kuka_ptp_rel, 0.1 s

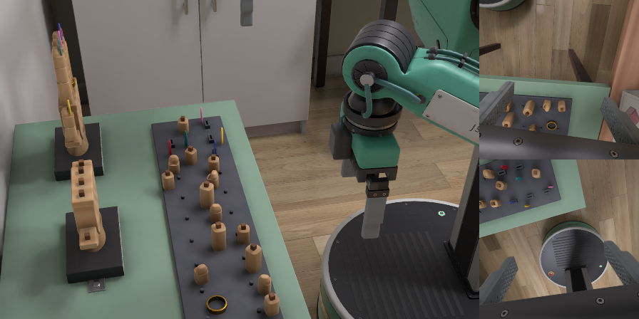R joints 106 14 -85 98 -73 97 -95, 495 35 246, 0 0 -100, 0 -100 0, 110. L joints -49 87 67 121 98 -107 30, 387 495 183, 0 0 -100, 0 100 0, 110. Torso joints 540. Base. Camera 608 1162 787, -7 -78 -62, -100 10 0

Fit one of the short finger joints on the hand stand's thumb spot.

R: PTP_REL {A1 0.10, A2 0.01, A3 0.06, A4 0.21, A5 0.05, A6 0.01, A7 0.21}
L: PTP_REL {A1 0.10, A2 -0.21, A3 0.12, A4 0.18, A5 0.01, A6 -0.16, A7 0.01}
SET_base({forward 19.2, left 0.0, turn_left 0.05})
